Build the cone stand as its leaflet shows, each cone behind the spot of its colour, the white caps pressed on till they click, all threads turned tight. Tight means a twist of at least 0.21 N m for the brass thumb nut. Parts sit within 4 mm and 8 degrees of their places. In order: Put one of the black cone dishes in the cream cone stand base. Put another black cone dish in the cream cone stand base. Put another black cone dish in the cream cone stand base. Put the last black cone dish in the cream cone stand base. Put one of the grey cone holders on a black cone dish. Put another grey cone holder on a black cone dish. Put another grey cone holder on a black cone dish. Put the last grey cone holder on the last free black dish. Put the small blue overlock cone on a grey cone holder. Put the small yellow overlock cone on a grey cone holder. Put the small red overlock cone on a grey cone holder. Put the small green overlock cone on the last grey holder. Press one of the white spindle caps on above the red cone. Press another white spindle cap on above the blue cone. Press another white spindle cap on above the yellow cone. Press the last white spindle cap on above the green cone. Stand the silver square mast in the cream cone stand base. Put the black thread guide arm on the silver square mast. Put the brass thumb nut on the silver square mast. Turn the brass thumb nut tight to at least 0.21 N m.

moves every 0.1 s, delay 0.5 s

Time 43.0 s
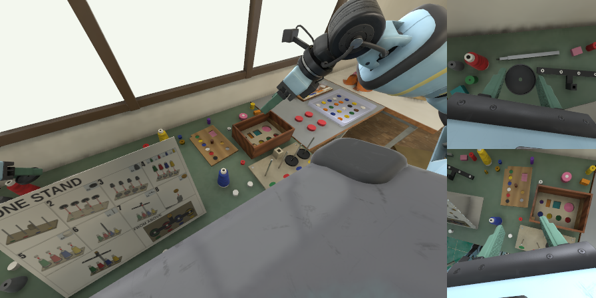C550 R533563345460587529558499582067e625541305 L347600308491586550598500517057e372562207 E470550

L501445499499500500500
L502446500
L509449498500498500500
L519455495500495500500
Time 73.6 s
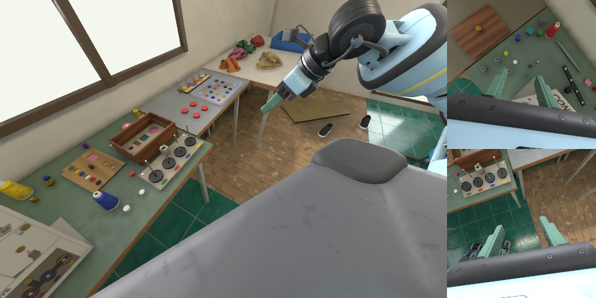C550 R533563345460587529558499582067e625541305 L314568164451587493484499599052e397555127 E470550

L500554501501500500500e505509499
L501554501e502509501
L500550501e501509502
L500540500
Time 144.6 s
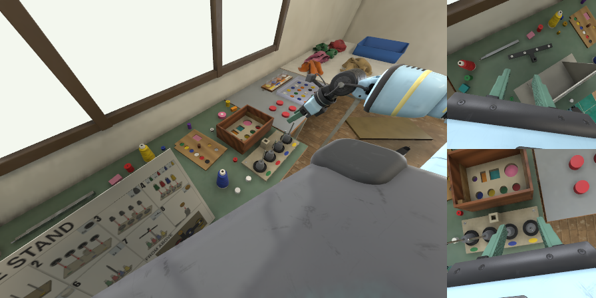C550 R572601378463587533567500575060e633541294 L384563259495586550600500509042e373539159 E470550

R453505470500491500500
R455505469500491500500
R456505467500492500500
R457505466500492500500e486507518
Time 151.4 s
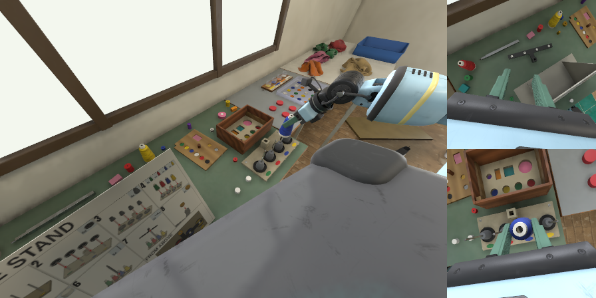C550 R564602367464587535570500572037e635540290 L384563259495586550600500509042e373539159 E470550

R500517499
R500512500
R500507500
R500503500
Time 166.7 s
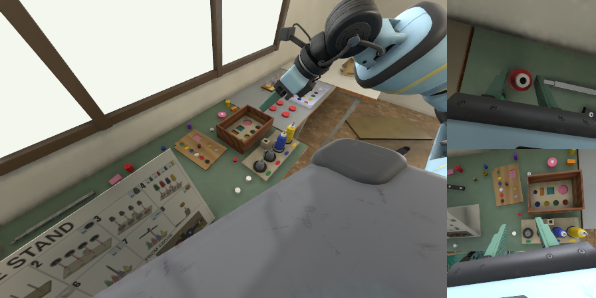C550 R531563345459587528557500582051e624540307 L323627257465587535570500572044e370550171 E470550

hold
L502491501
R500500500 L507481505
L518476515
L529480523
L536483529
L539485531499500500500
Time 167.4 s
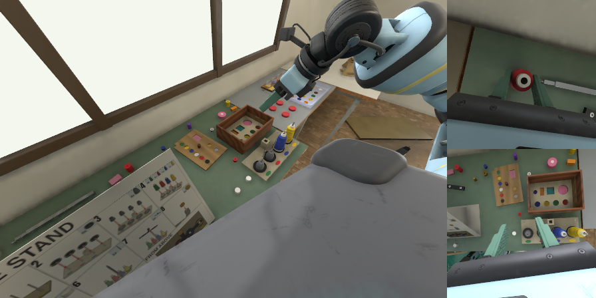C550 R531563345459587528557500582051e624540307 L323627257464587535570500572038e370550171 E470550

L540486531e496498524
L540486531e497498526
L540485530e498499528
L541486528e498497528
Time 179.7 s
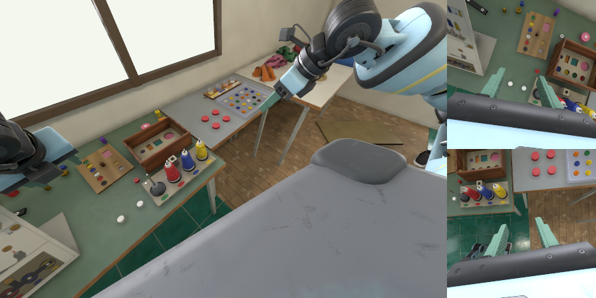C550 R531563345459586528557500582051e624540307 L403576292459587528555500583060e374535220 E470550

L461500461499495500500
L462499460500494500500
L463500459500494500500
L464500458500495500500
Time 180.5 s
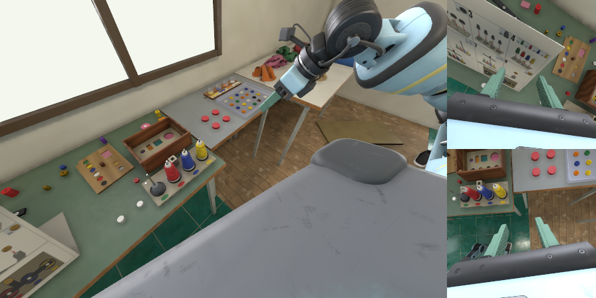C550 R531563345459587528557500582051e624540307 L368575258455587521542500591060e369539174 E470550

L468500455500495500500e520507467
L468499454500495500500
L469499454500494500500
L471500453500494500500
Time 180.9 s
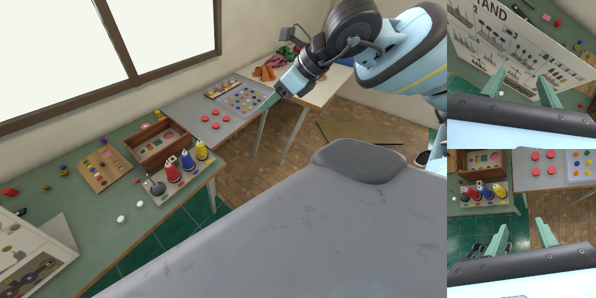C550 R531563345459586528557500582051e624540307 L353575239453586517534500594060e376541153 E470550

L472500453500495500500
L473500452500495500500e518504482
L474500452500494501500e517505484
L474500451500494501500e515504487
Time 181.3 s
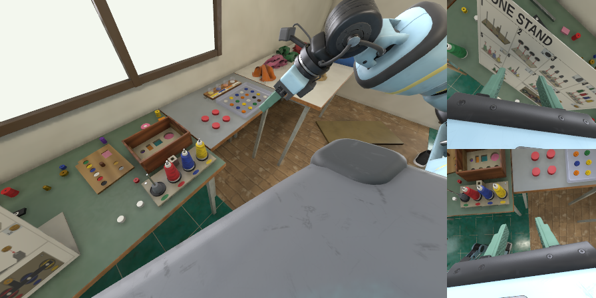C550 R531563345459587528557500582051e624540307 L339575219452587514527500596060e385544138 E470550

L475500450500495500500e513503489
L475500451500495500500e511502491
L476507454500495501500e509502493
L479520457499495500500e508503494
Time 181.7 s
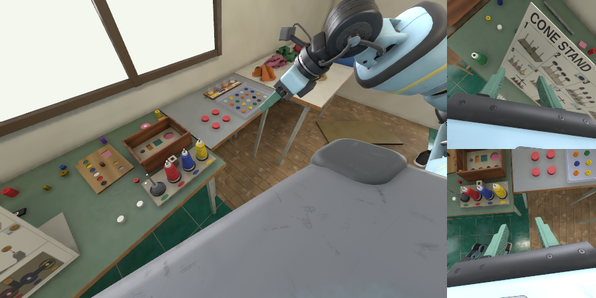C550 R531563345459587528557500582051e624540307 L327575198452587510519500598060e394545129 E470550

L484532467500496500500e507504495
L490545481e506506496
L496553493e505507497
L499553499500499501500e502506499
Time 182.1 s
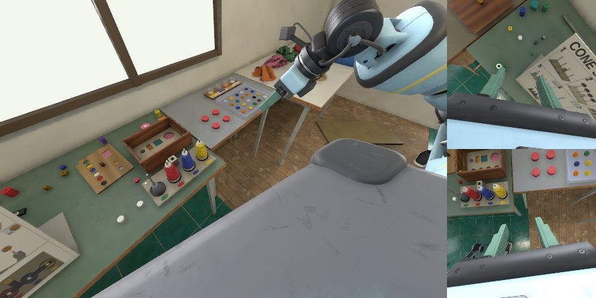C550 R531562345459586529557500582051e624540307 L315575176451587506511499599060e399546124 E470550

L500547501e499504501
L500535501e498504502
L501520501e499502501
L501508500e500502500
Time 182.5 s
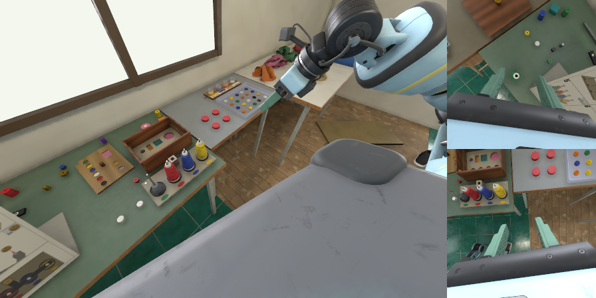C550 R531562345459587528557500582051e624540307 L309588161451587503506500600060e402548122 E470550

hold
hold
hold
L498509501
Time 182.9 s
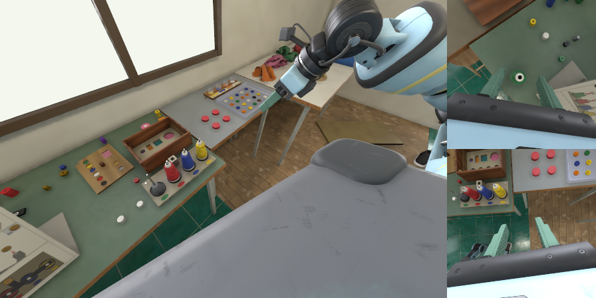C550 R531562345459587528557500582051e624540307 L308608161450587503505500600060e402550122 E470550

L496519502
L496527502
L499529501
L500526500e494505505
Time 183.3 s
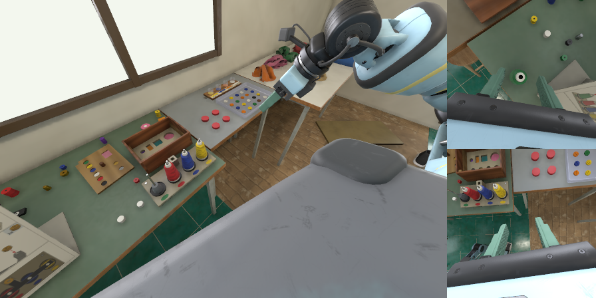C550 R531563345459587528557500582051e624540307 L308611161450587503505500600060e402551122 E470550

L500520500500500500460e497505503
L500512500500500500460
L500505500500500500460
L500502500500500500460
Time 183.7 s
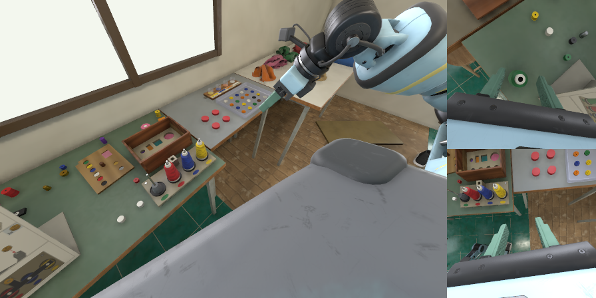C550 R531563345459587528557500582051e624540307 L307618162450587503505500600060e400551124 E470550

hold
hold
L501490499
L501476499
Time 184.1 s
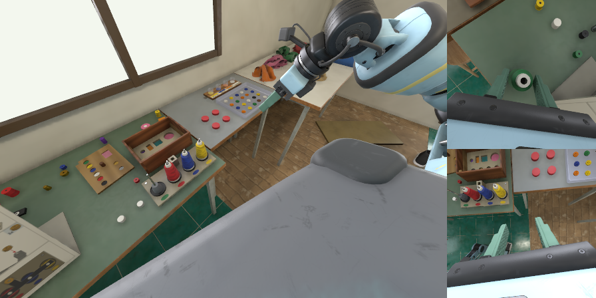C550 R531563345459586529557500582051e624540307 L307627162450587503505500600039e398553126 E470550

L500460500e507496494
L500451500e507495494
L501447500e506495495
L500446500e503494497
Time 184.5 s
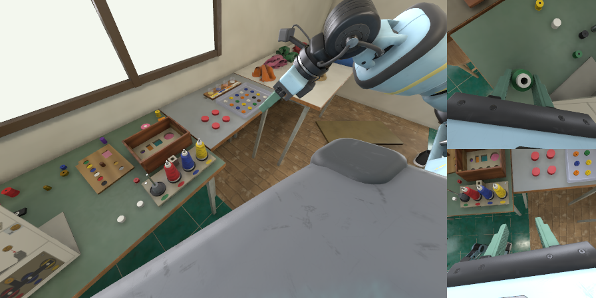C550 R531563345459587528557500582051e624540307 L307627162450587503506500600039e398553126 E470550

L501447502e501496499
L504448507499501500500e498494501
L513457519499503500500e497495502
L520467531500504500500e497496502
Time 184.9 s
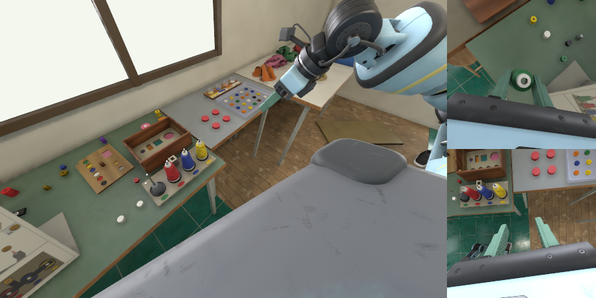C550 R531562345459586529557500582051e624541307 L307608162450587503505500600039e401550123 E470550

L526482540500505500500e497498502
L529494544500506500500e496499503
L530500546500506499500e493497505
L530501546500506499500e490498508
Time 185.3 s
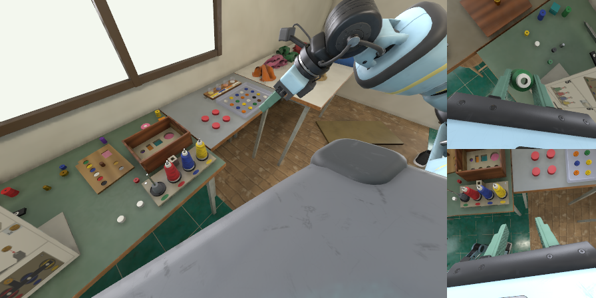C550 R531563345459587528557500582051e624540307 L309585164450587503506500600039e402548122 E470550

L531500546500506500500e489498509
L531501545500506500500e487499511
L531499545500506499500e483497515
L532500544500505499500e482497516
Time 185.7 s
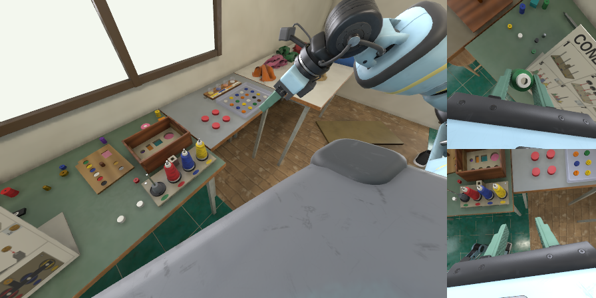C550 R531563345459587528557500582051e624540307 L320579182450586507514500599039e401547123 E470550

L533501543500505500500
L534500543500506500500
L534500543500506499500
L534500543500506499500
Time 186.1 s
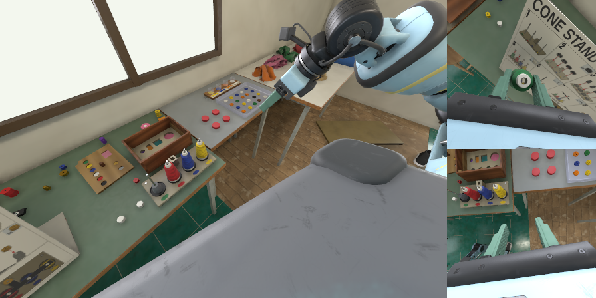C550 R531562345459586529557500582051e624541307 L334579202451586511523500597039e396546127 E470550

L534500542500506500500
L535500542500506500500
L535500541500506500500
L535500541500505500500
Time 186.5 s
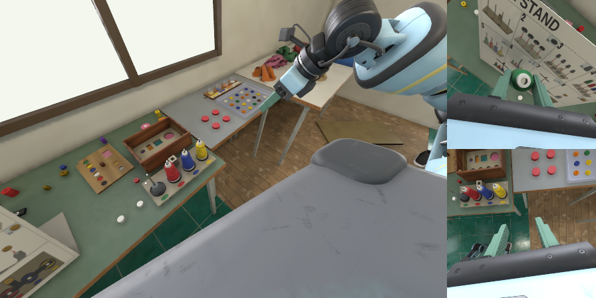C550 R531563345459587529557500582051e624540307 L348579221452587515531500595039e387544136 E470550

L536499541500505500500
L537500540500506500500e486493552
L537500540500506500500e490492554
L537499539500505500500e495492558
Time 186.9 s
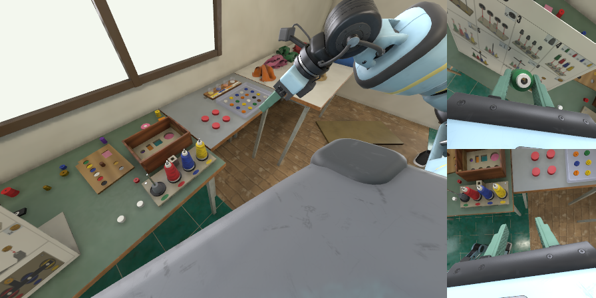C550 R531563345459587529557500582051e624540307 L363579240454587519539500592039e377542151 E470550

L538500539500505499500e499493557
L538500539500506499500
L538500539500506500500
L539500538500506500500
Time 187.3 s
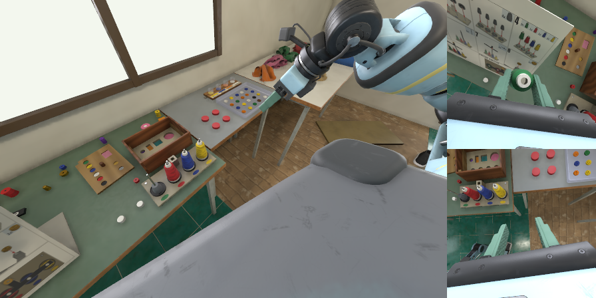C550 R531563345459587528557500582051e624540307 L379579257456587523547500588039e369539174 E470550

L540500537500505500500e515495553
L540499537501505500500e519494551
L540499537501506500500e522497548
L540500537500506500500e525498546
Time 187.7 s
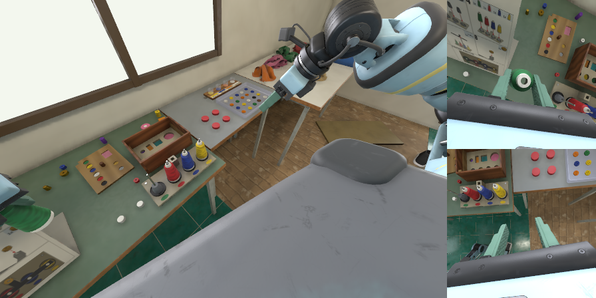C550 R531563345459587529557500582051e624540307 L396579275458587526554500584039e368537199 E470550

L540500537500506500500e529497544
L539504536500505500500e529500540
L534515530501504500500e526507532
L526527523501504500500e519514523
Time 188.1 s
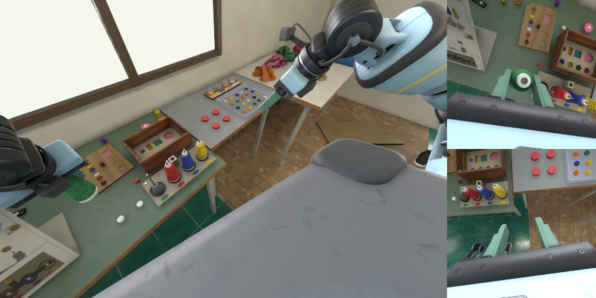C550 R531562345459587528557500582051e624540307 L414579291460587530560500580039e375535223 E470550

L514528513
L504525504
L500513501
hold
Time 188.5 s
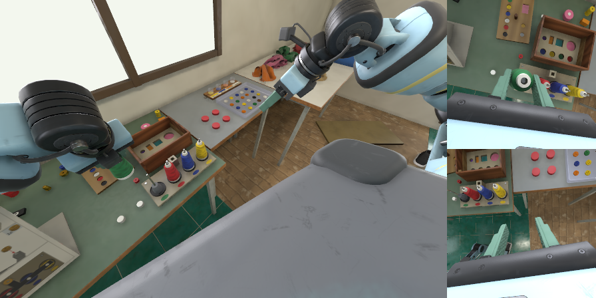C550 R531563345459587528557500582051e624540307 L431580307462587532566501575039e387534242 E470550

hold
hold
L498510501
L497521501
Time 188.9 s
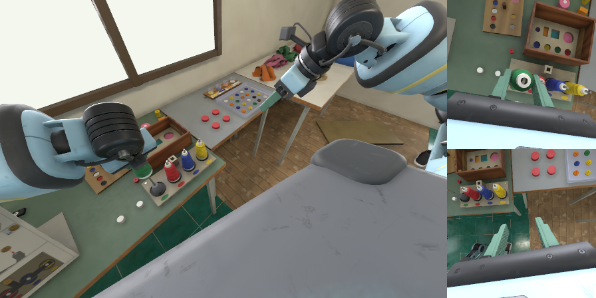C550 R531562345459587529557500582051e624540307 L436591312463587534568500573039e393540249 E470550

L498532501
L499537501
L500535500
L500529500
L500525500e502510500
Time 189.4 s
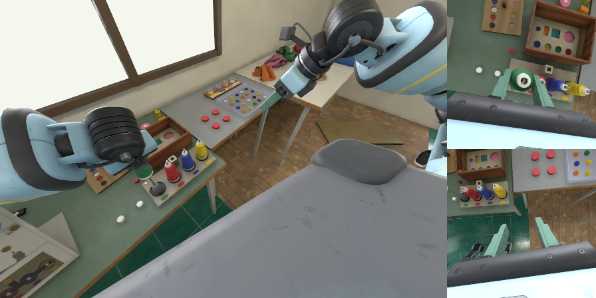C550 R531562345459587529557500582051e624540307 L436593312463587534568500573039e393541249 E470550

L500524500
L500521501
L500520500
L500514500
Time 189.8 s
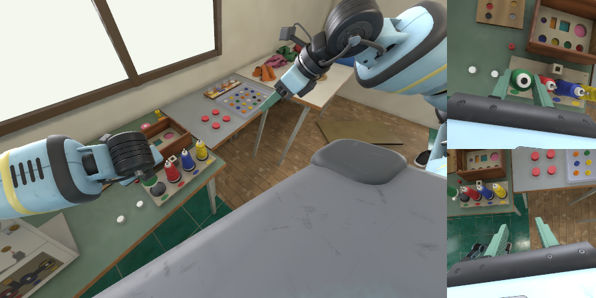C550 R531562345459587528557500582051e624540307 L435608312463587534568500573039e393550249 E470550

L500509500
L500504500
hold
hold
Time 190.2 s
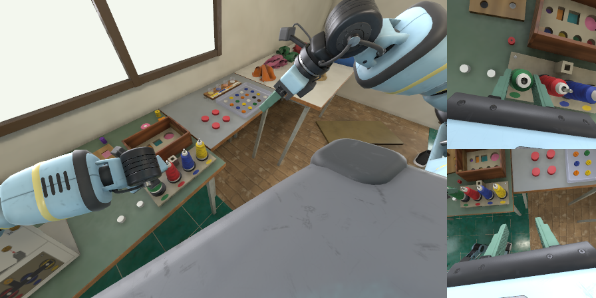C550 R531563345459587528557500582051e624540307 L435619313463587534568500573039e394555249 E470550

L500501500499500500513
hold
hold
hold
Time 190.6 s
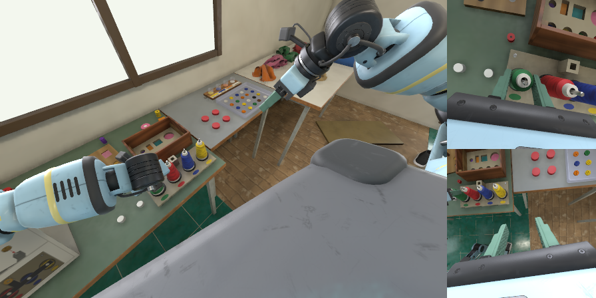C550 R531563345459587529557500582051e624540307 L435623313463587534568500573039e395558249 E470550

L500493500
L500482499
L500468499
L500456500
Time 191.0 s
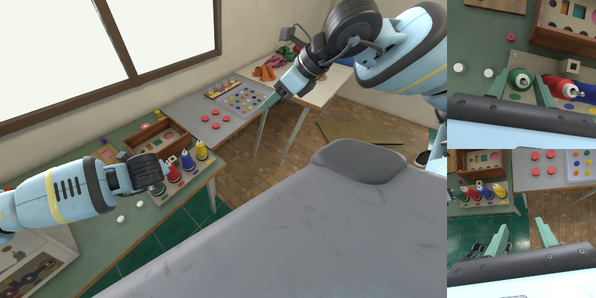C550 R531563345459587528557500582051e624540307 L435623313463587534568500573051e395558249 E470550

L500448500e496470500
L499446499e496468499
L493449496500501500490e492471493
L482456491500502500500e485476483
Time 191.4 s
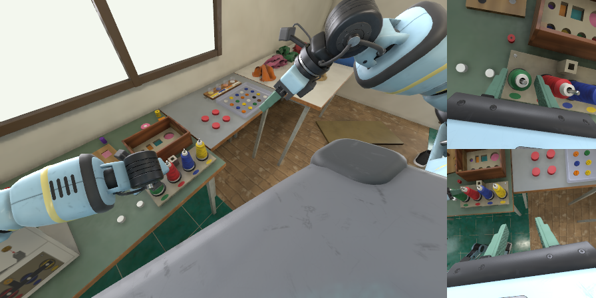C550 R531563345459587528557500582051e624540307 L435620313463587534568501573052e394556249 E470550

L470468484500503500500e477483472
L460483479500504500500e470492461
L455494475500504500500e468500454
L455498472500505500500e470500448
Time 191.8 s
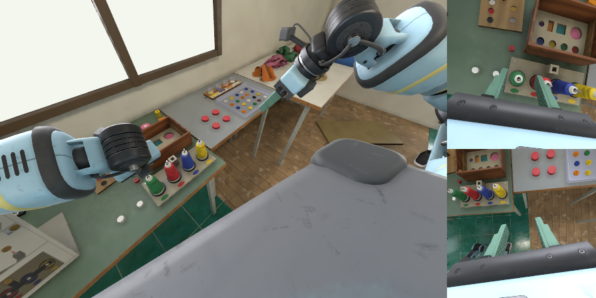C550 R531562345459587528557500582051e624540307 L435598312463587534568500573052e393544249 E470550

L459500471500505500500
L464500472500504500500
L472502475499503500500
L479500480499502500500
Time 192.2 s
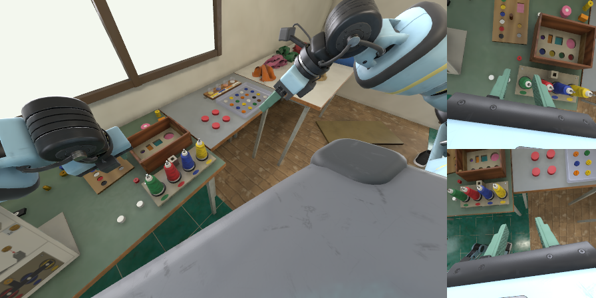C550 R531563345459587528557500582051e624540307 L423584306465587536572500570042e383537237 E470550

L480500478500503500500
L475500470500504500500
L471500462500504500500
L471500457500504500500
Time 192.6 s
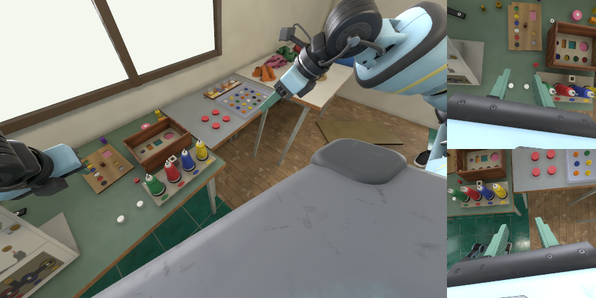C550 R531563345459586528557500582051e624540307 L405584294468587538576500565042e372538215 E470550

L474501454500505500500
L477501453500505500500
L479500452500504500500
L481500450500504500500
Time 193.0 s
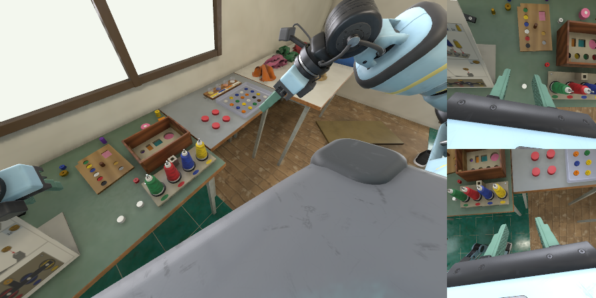C550 R531563345459587528557500582051e624540307 L395584283470587539579500561042e368539197 E470550

L483500449500504500500
L486500449500504500500e536507440
L487505450500504500500e541511446
L489513452500504500500
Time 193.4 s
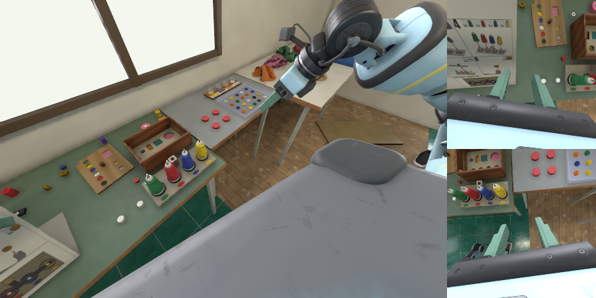C550 R531563345459586528557500582051e624540307 L383584263472587542584500555042e370541168 E470550

L491525460499503500500
L494538474500502500500
L496549487
L498553496e499501501
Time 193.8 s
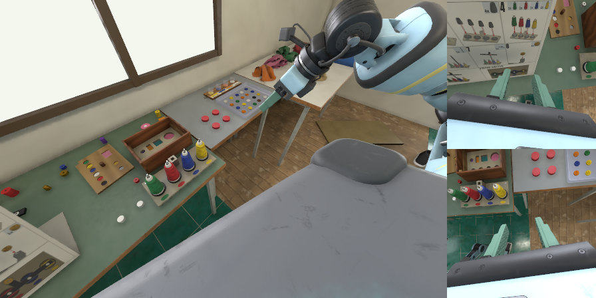C550 R531563345459586528557500582051e624540307 L376584241475587543587500550042e384543140 E470550

L499553500e491504507
L499552501e487505511
L500545500
L500533500
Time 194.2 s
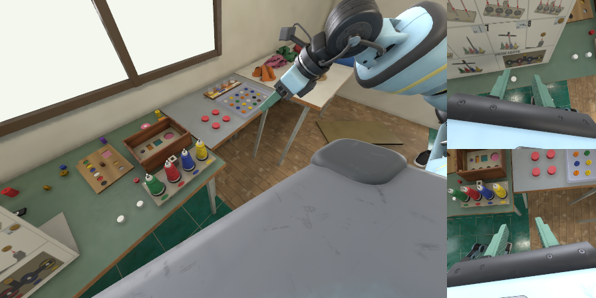C550 R531562345459586529557500582051e624540307 L372594224477587545589500545042e400545124 E470550

L500520500
hold
hold
hold
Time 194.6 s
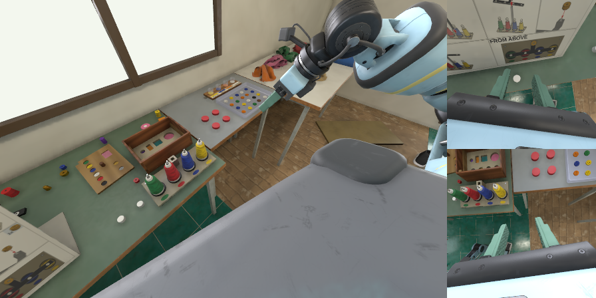C550 R531563345459586529557500582051e624540307 L371618223477587545589500545042e397546126 E470550

hold
L499512499
L499524499
L499527499
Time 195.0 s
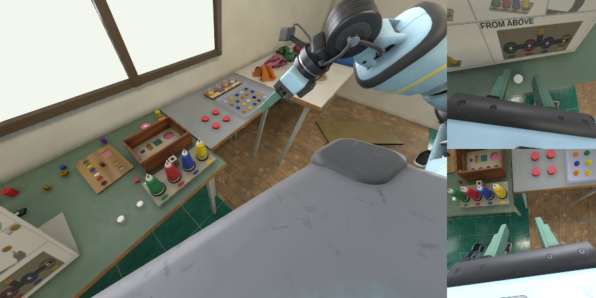C550 R531563345459587528557500582051e624540307 L372628222477587545589500545042e394547129 E470550

L499523500500500500460
L499514500500500500460
L500506500500500500460
hold
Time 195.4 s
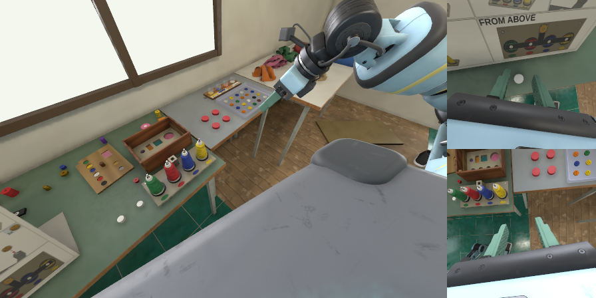C550 R531563345459587529557500582051e623540307 L371631222477587544589500545042e393547130 E470550

hold
hold
hold
hold
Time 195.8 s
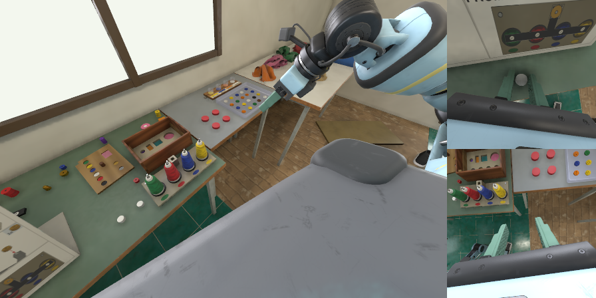C550 R531563345459587528557500582051e624540307 L371639222477587545589500545021e389548134 E470550

L500489499
L500475499
L501460500
L501450500
L500446500e518493483
L500446500e516496486
L500446500e513497489
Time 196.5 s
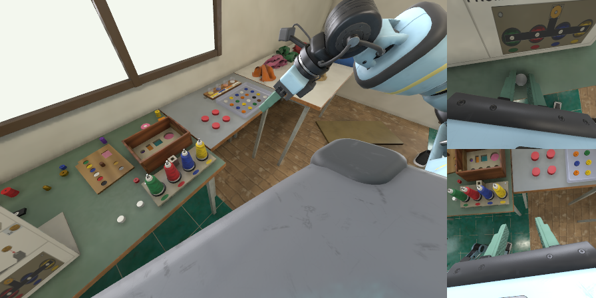C550 R531563345459587528557500582051e624540307 L371637222477587545589500545021e390548133 E470550

L500445500e509499493
L500445500e505501496
L500446500e500500501
L500446502e494501504
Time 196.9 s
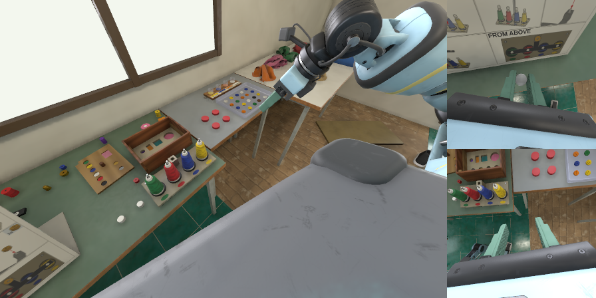C550 R531563345459587528557500582051e624540307 L371617222477587544589500545021e397544126 E470550

L501448507e485501512
L503458520500499500500
L506473534499498500500
L508490545499497500500
